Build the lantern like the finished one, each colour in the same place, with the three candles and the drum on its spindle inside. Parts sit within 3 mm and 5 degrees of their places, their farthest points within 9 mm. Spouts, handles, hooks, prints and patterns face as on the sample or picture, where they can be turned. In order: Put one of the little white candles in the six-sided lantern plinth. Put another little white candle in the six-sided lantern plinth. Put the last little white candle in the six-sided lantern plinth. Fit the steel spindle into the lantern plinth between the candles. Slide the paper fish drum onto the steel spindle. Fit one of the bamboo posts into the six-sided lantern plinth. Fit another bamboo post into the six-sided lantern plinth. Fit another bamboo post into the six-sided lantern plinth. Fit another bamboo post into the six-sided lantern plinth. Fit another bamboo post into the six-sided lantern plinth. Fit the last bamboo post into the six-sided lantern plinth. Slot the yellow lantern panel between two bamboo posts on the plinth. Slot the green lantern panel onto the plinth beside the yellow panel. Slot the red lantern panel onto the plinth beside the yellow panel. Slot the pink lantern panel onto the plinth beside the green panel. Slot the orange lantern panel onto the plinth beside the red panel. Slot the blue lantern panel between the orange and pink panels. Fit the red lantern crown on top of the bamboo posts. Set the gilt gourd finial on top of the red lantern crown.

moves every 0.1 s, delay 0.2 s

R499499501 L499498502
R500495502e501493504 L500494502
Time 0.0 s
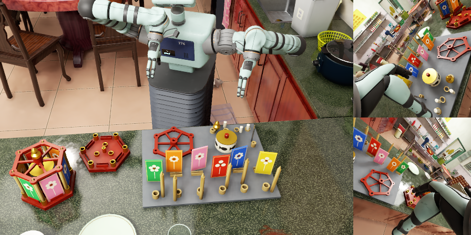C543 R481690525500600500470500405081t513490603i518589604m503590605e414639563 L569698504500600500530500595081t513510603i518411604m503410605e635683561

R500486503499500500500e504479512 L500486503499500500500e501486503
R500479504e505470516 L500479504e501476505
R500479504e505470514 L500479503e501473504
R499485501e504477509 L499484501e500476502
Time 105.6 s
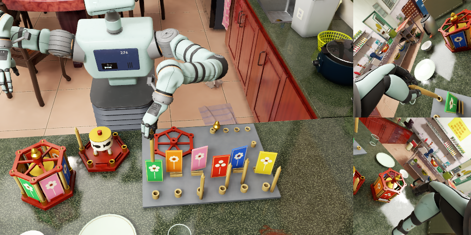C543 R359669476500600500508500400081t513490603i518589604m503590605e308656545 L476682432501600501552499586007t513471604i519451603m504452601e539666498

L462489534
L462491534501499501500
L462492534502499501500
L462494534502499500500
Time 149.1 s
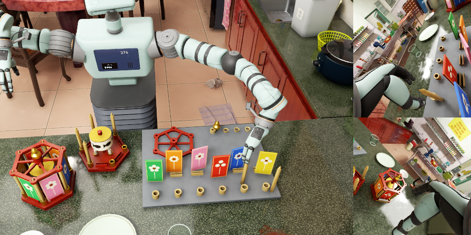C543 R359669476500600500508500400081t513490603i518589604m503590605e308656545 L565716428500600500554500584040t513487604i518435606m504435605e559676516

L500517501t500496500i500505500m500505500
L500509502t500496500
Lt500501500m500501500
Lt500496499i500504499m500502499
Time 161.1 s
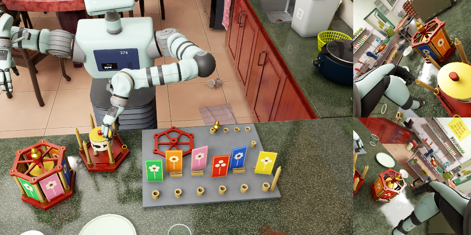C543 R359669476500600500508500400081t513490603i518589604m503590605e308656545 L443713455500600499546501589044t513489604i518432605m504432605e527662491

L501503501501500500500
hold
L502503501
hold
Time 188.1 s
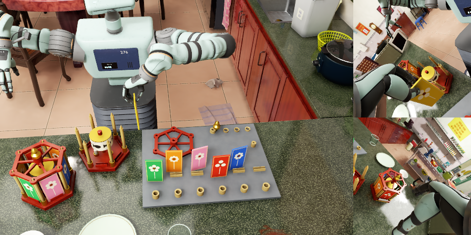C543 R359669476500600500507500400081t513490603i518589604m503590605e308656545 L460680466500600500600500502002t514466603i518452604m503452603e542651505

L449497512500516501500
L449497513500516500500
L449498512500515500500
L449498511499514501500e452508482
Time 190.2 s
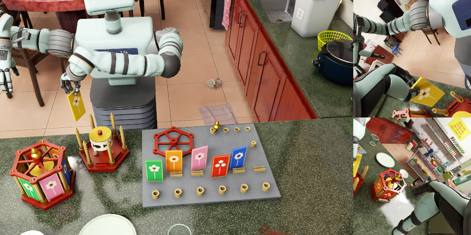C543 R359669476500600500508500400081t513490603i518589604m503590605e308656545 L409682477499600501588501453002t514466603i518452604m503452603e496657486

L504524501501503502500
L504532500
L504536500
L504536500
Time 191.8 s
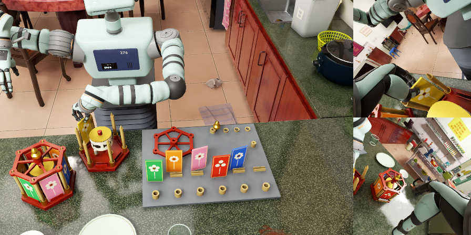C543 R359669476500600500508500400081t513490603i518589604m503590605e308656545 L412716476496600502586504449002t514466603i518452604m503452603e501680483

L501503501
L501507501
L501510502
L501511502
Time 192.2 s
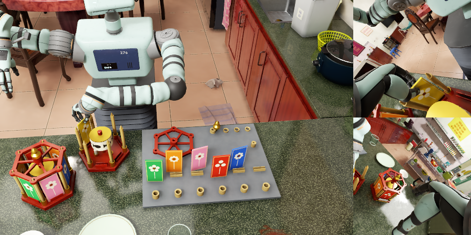C543 R359669476500600500508500400081t513490603i518589604m503590605e308656545 L411718476495600503587505450002t514466603i518452604m503452603e501682483

L501511501
L501506501
hold
hold
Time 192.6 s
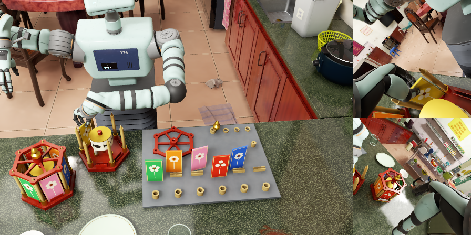C543 R359669476500600500508500400081t513490603i518589604m503590605e308656545 L411723476495600502587505450002t514466603i518452604m503452603e501685484

L501499501t500502500i500499500m500499500
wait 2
Lt501502500i500499500m500499500
Lt500502500m500499500
Lt499503501i500499500m500499500
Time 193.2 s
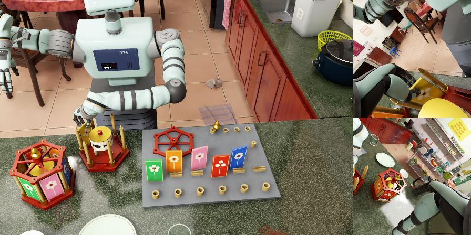C543 R359669476500600500508500400081t513490603i518589604m503590605e308656545 L411723476495600502587505450008t513471603i518450604m503450603e501685484

Lt499504501i500499500m500499500
Lt499504501m500499500
Lt499504500i500498500m500498500
Lt499504501i500497501
Lt499504501m500498501
Lt499504501i500497501m500497501
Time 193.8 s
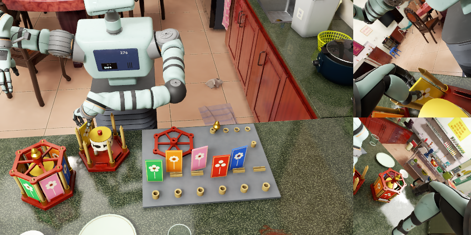C543 R359669476500600500508500400081t513490603i518589604m503590605e308656545 L411723476495600502587505450013t512475604i518448604m503449603e501685484

Lt499504500
hold
Lt499503500i500498500m500498501
Lt500501500m500498500
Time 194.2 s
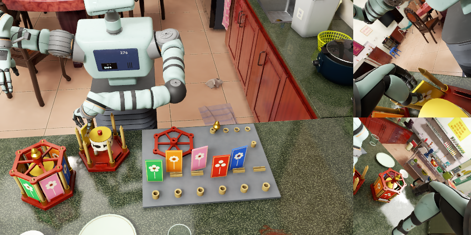C543 R359669476500600500508500400081t513490603i518589604m503590605e308656545 L411723476495600502587505450021t511479605i518446605m503446604e501685484

Li500498500m500498500
Li500498500m500498500
Li500497501m500498501
Lm500498501
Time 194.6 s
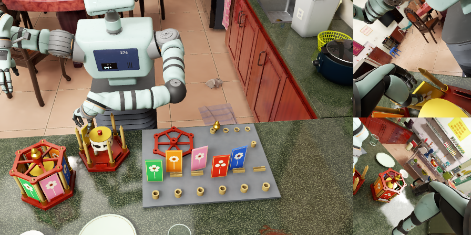C543 R359669476500600500508500400081t513490603i518589604m503590605e308656545 L411723476495600502587505450024t511480605i518443605m503444605e501685484

Li500498500m500498500
Li500499500
Li500499500m500498500
L504499500
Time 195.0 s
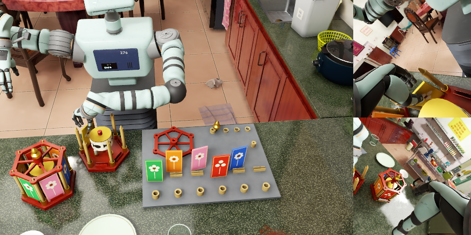C543 R359669476500600500508500400081t513490603i518589604m503590605e308656545 L411723476495600502587505450026t511480605i518441605m503442605e501685484

L505499499
L504498499
hold
hold
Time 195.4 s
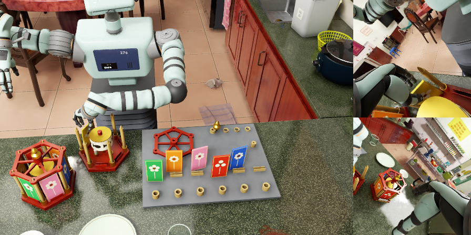C543 R359669476500600500508500400081t513490603i518589604m503590605e308656545 L413723476495600503587505450027t511480605i518440606m503440605e502685484

Lt500497500i500502500m500501500
Li501501500
Lt500496499i501503499m500503499
Lt500496499i501503499
Lt500496499m500503499
Lt500496499i500503499m500503499
Lt500496499i500503499
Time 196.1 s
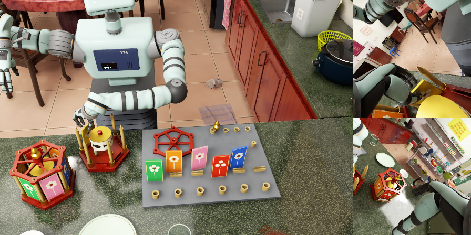C543 R359669476500600500508500400081t513490603i518589604m503590605e308656545 L413723476495600502587505450018t511475604i519444605m503444604e502685484

Lm500503499
Lt501497500i500503499m500503499
hold
Lt501498500i499503499m500503499
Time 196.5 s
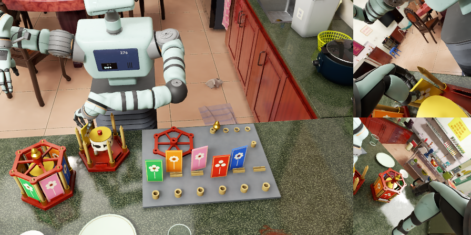C543 R359669476500600500508500400081t513490603i518589604m503590605e308656545 L413723476495600502587505450012t512471603i519447604m503447603e502685484

Lt500497500i499503499
Lt500497500m500503499
Lt500499501i500503499
Lt501496499i500503499m500503499
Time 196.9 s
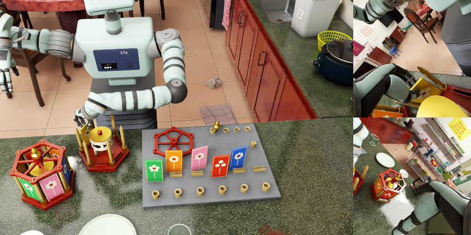C543 R359669476500600500508500400081t513490603i518589604m503590605e308656545 L413723476495600502587505450005t512468603i518451602m503450602e502685484

Lt501496499
Lt501495498i500503499m501503499
Lt501495498
hold
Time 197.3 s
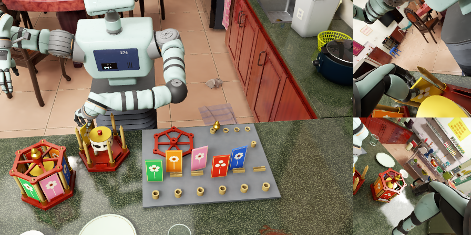C543 R359669476500600500508500400081t513490603i518589604m503590605e308656545 L413723476495600502587505450002t513467603i518452602m503452601e502685484

Lm500503499
hold
hold
hold
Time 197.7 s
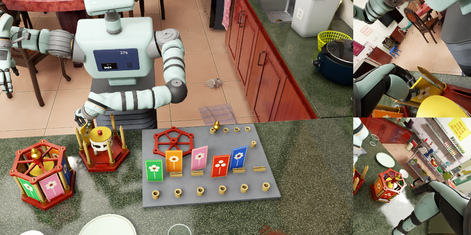C543 R359669476500600500508500400081t513490603i518589604m503590605e308656545 L413723476495600502587505450002t513467603i519452602m504453601e502685484

L498499503
L496499504
L497499504
hold
hold
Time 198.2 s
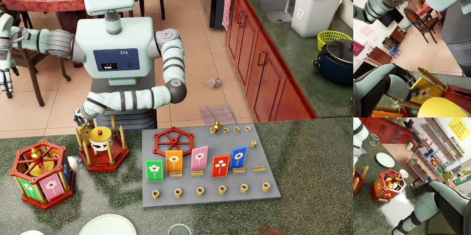C543 R359669476500600500508500400081t513490603i518589604m503590605e308656545 L411723476496600502587505450002t513467603i519452602m504453601e501685484

hold
Lt500502500i500499500m500499500
Lt500504501
Lt501504501
Lt500504501i500499500m500499500
Lt499504501i500498500m500498500
Lt499504501i500497501m500497501
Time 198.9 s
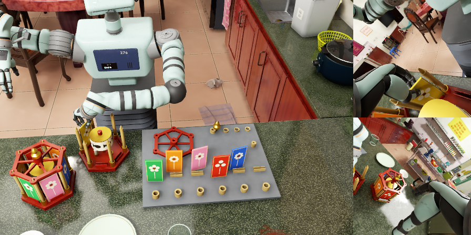C543 R359669476500600500508500400081t513490603i518589604m503590605e308656545 L411723477496600502587505450006t513470604i519451602m504452601e501685484

Lt499504500
Lt499503500i500497501m500497501
Lt499503500i500497501m500497501
Lt499504500
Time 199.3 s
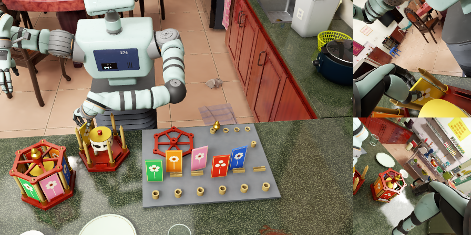C543 R359669476500600500508500400081t513490603i518589604m503590605e308656545 L411723477495600502587505450013t512475604i519449603m504449602e501685484

Lt499504500m500497501
Lt499504500i499499500m500497501
Lt500502500
Lt501501500i499496502m500496502
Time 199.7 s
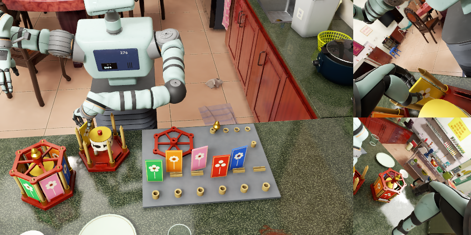C543 R359669476500600500508500400081t513490603i518589604m503590605e308656545 L411723477495600502587505450021t511479604i518446604m504446603e501685484

Li500496502
L501498501t501500500m500497501
L501493501
L501486501
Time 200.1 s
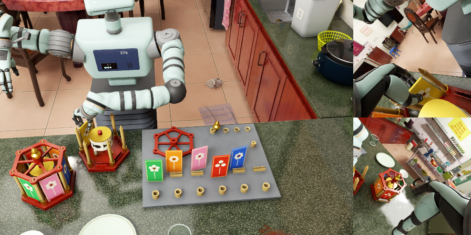C543 R359669476500600500508500400081t513490603i518589604m503590605e308656545 L411723477495600502587505450026t512480604i518442605m504442605e501685484

L501477501
L501467501
L501461501
L501460501
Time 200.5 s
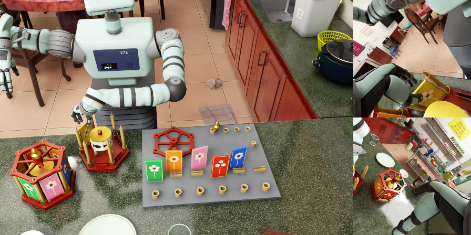C543 R359669476500600500508500400081t513490603i518589604m503590605e308656545 L411716477496600502587505450026t512480604i518442606m504441605e501680483

L501465501
L501473501
L501484501
hold
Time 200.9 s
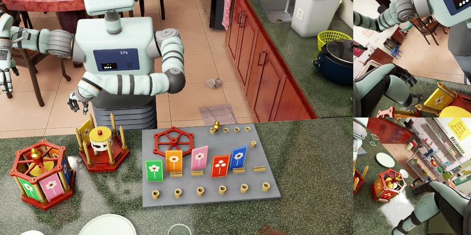C543 R359669476500600500508500400081t513490603i518589604m503590605e308656545 L411700477496600502587505450026t512480604i518442606m504441605e500671484

hold
hold
B494500500
B481500500
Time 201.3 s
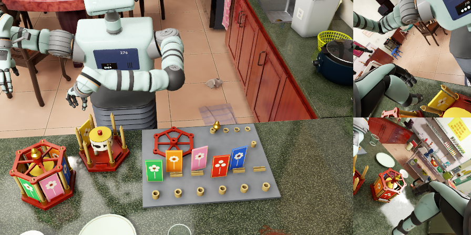C543 R359669476500600500508500400081t513490603i518589604m503590605e308656545 L411698476495600503587505450026t512480604i518442606m504441605e500670484

B466500500
L500495509 B455500500
B449500500
B450500500
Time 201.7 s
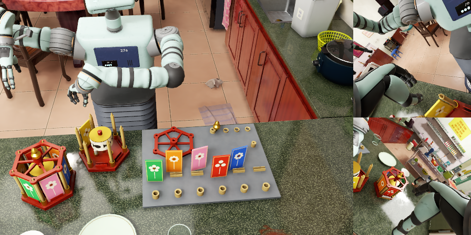C543 R358669489500600500508500400081t513490603i518589604m503590605e306657559 L410698489495600503586505450026t512480604i518442606m504441605e499669497

B459500500
B473500500
B489500500
hold
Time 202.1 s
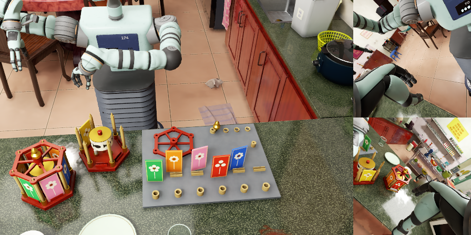C543 R356668510500600500508500400081t513490603i518589604m503590605e305656576 L409697510496600502587505450026t512480604i518442606m504441605e497670515

hold
hold
hold
hold
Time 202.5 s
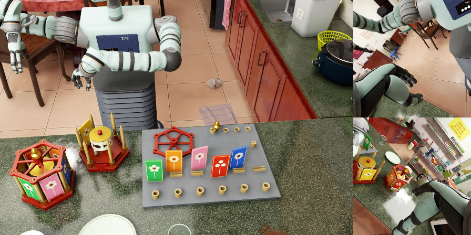C543 R357669506500600501508501400081t513490603i518589604m503590605e305656577 L409698507495600503587505450026t512480604i518442606m504441605e497670515

hold
hold
hold
hold
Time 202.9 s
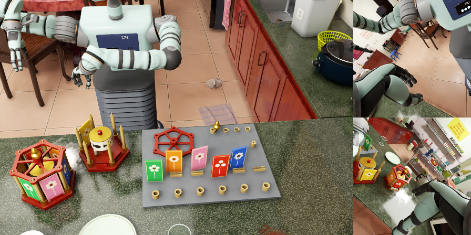C543 R356669508500600500508500400081t513490603i518589604m503590605e305656577 L409698508495600502587505450026t512480604i518442606m504441605e497670515

L508497495500496500500
L515495488500492500500
L521497482500487500500
L525500477500484500500
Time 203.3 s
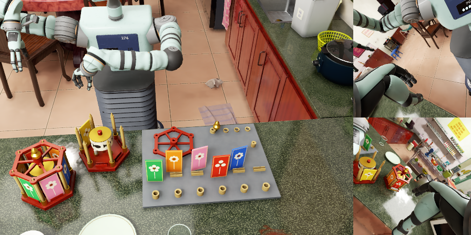C543 R356669508500600500508500400081t513490603i518589604m503590605e305656577 L412697505495600502589505456026t512480604i518442606m504441605e500670516

L526502475500483499500
L524502476500482499500
L523502478500482500500
L523503479500482500500
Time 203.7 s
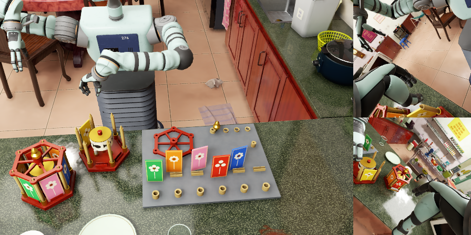C543 R356669508500600500508500400081t513490603i518589604m503590605e305656577 L424699493496600502599505484026t512480604i518442606m504441605e511669517

L522503480500482499500
L521502480500482499500
L521502480500482500500
L521503481500482500500
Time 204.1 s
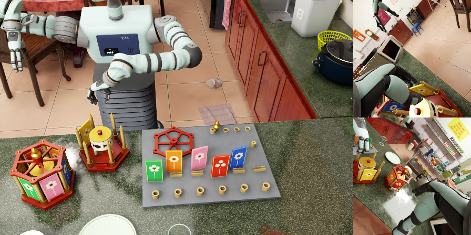C543 R356669508500600500508500400081t513490603i518589604m503590605e305656577 L432700484496600501600504508026t512480604i518442606m504441605e519669520

L521503481500482499500
L520503481500482499500e509493505
L520503481500482499500
L520502482500482499500
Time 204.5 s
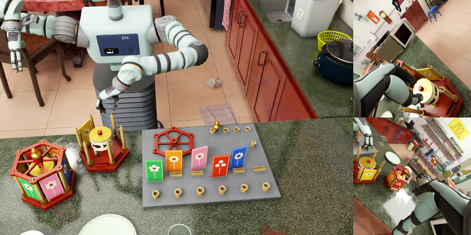C543 R356669508500600500508500400081t513490603i518589604m503590605e305656577 L442703474497600501592503539026t512480604i518442606m504441605e524667522

L520502482499482500500
L520503482499482500500
L520503481500482499500
L519503481500482499500
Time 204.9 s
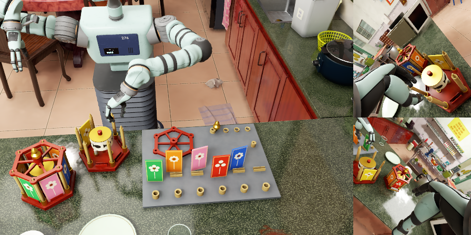C543 R356669508500600500508500400081t513490603i518589604m503590605e305656577 L449704466497600500580503560026t512480604i518442606m504441605e528665524

L520503481500482499500
L521503481500482499500
L521504481500482500500
L521504480500482500500
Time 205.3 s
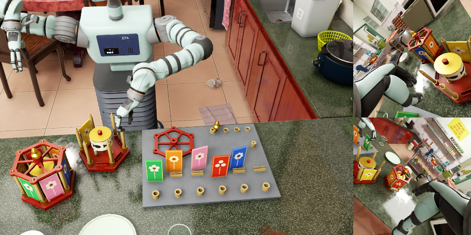C543 R356669508500600500508500400081t513490603i518589604m503590605e305656577 L458706456498600500560501580026t512480604i518442606m504441605e528663524

L522504479499482499500
L522505479499482499500
L522506478500482499500
L523506477500482499500
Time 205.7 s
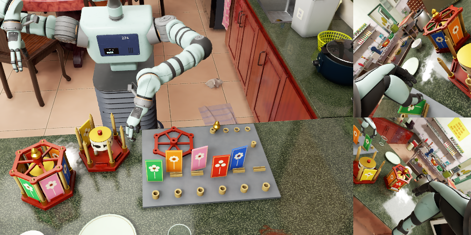C543 R356669508500600500508500400081t513490603i518589604m503590605e305656577 L467709447499600500535501594026t512480604i518442606m504441605e526663524

L525509476500482499500
L526511476500483499500e485506493
L521513480499486499500
L515513486499490500500
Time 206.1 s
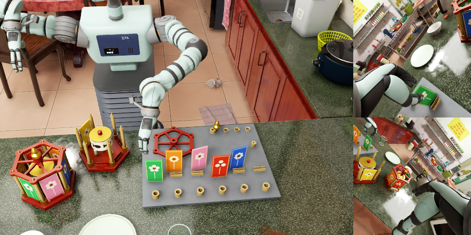C543 R356669508500600500508500400081t513490603i518589604m503590605e305657577 L478714435500600501509499600026t512480604i518442606m504441605e521665521

L509508493499495500500
L504502499
hold
hold
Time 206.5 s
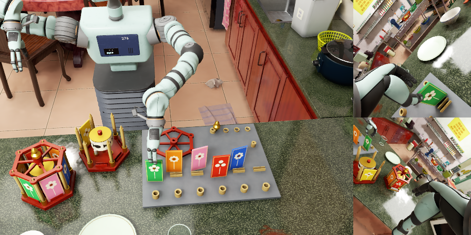C543 R356669508500600500508500400081t513490603i518589604m503590605e305657577 L482718431500600500499500600026t512480604i518442606m504441605e518667520

hold
hold
L500499502
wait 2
L500505502t500497500i500504500m500503500
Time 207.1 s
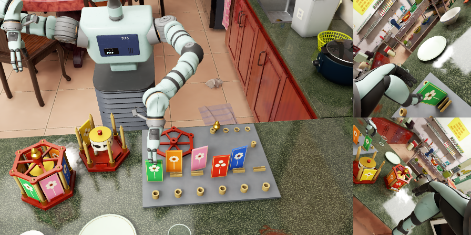C543 R356669508500600500508500400081t513490603i518589604m503590605e305657577 L482718431500600500499500600026t512480604i518442606m504441605e519667520

L500512502t501498500i500502500m500501500
L501514502t501495499i500503499m500501499
L501510502t500499500i500501500m500501500
L501505502500500500500t500497500i500503500
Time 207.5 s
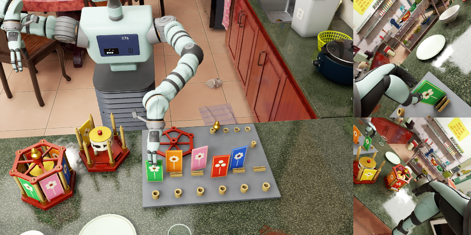C543 R356669508500600500508500400081t513490603i518589604m503590605e305657577 L482723431500600500499500600020t513477604i518445605m504443605e519670519

Lt500498500i500503500m500501500
Lt500500501i500501500m500501500
Lt500499500i500501500
Li500501500m500501500
